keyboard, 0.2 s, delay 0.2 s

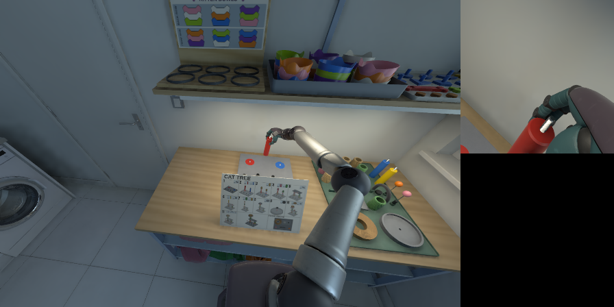R 254 624 776, -25 95 20, -19 -25 95, 29, tips 15 25 124, 23 69 125, 6 68 125, -10 43 56, -22 42 50. Base. Camera 861, 0 69 73, 100 0 0

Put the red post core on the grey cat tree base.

> a1 x15 B 0 32 0.0
